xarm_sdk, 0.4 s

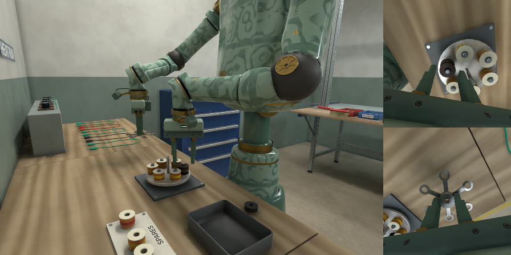R 418 -137 111, 1 0 -100, -10 -100 0, 27. L 301 106 74, 0 0 -100, 98 -22 0, 42. Base. Camera 437 715 320, -25 -94 -23, -97 25 1
right.set_servo_cartesian([417.9, -136.6, 110.8, -180.0, -0.4, -5.5])
right.set_gripper_position(211)
left.set_servo_cartesian([300.6, 106.2, 73.9, 180.0, 0.1, 77.3])
left.set_gripper_position(325)
base.move(0.0, 0.0, 0.0)

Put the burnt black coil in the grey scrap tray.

right.set_servo_cartesian([418.1, -136.7, 111.1, -179.9, -0.4, -5.5])
right.set_gripper_position(3)
left.set_servo_cartesian([300.0, 106.1, 47.5, 179.8, 0.2, 77.3])
